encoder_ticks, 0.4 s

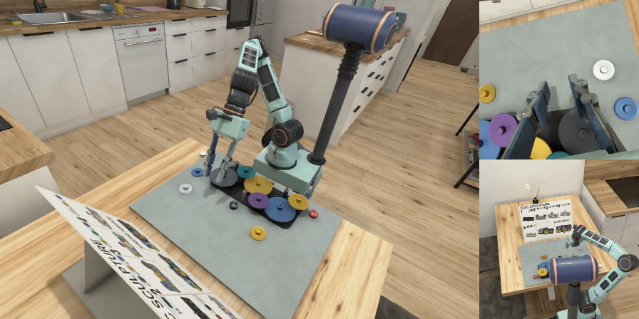R joints -78 -38 -60 118 134 -58 31, 473 -55 876, 49 3 -87, 2 -100 -2, 34. Torso joints 55. Base. Camera 931 282 1372, -69 -38 -61, -54 84 9
1158,1616,1365,3386,3568,1384,2404,34,55,0,0,2048

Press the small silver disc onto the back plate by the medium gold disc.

1130,1617,1229,3327,3527,1405,2391,34,55,0,0,2048
